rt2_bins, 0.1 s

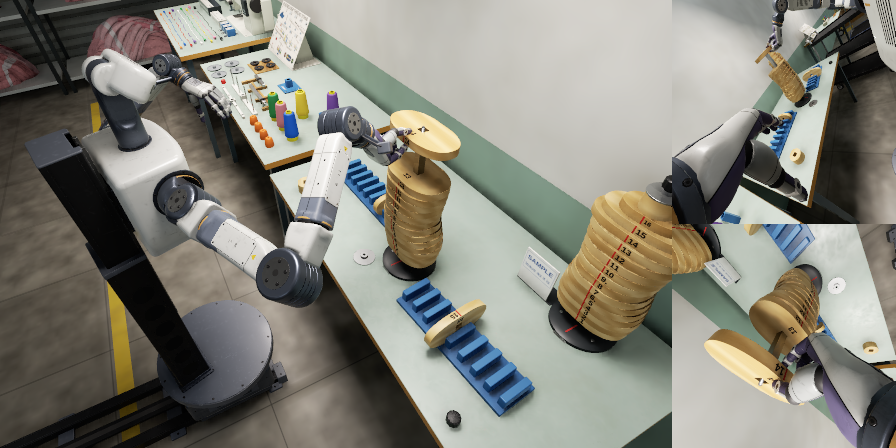R 543 -447 470, 100 2 -2, -2 1 -100, 7, tips 15 32 124, 16 63 125, 7 45 63, -10 43 56, -22 41 51. L 355 251 334, 12 -32 -94, -32 88 -34, 96, tips 15 12 123, 21 -106 124, 4 -106 125, -13 -107 122, -28 -104 102. Base. Camera -110 -998 998, 44 58 -69, 76 -65 -6

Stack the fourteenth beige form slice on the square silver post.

0 128 128 125 128 128 128 255 128 128 128 128 128 128 128 128 128 128 128 128 128 128 128 128 128 128 128 128 128 0 128 128 128 128 128 128 128 128 128 128 128 128 128 128 128 128 128 128
